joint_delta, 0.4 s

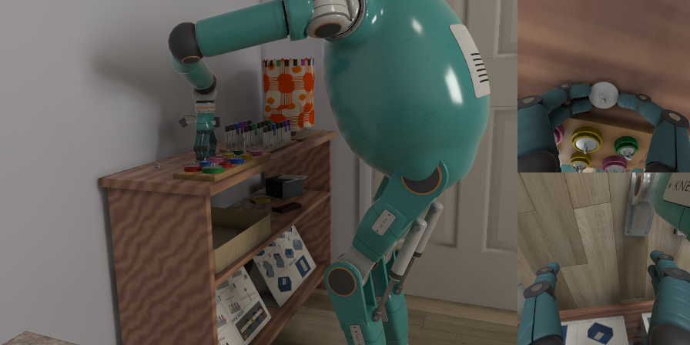R joints 12 6 -17 35 4 -24 -74, 107 -232 265, 0 1 -100, -3 100 1, 126, tips 0 -75 146, 12 74 147, -12 74 147. L joints 91 50 -84 92 -100 71 -6, 510 140 723, 0 0 -100, 34 -94 0, 32, tips 0 26 129, 12 -24 131, -12 -23 130. Torso joints 417. Base. Camera -443 1325 995, 53 -82 -20, -84 -54 -3

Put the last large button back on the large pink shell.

R500500500500499500501500i500500500m500500500 L511576519610517530592485t500496499i500503499m500503499 B500500500
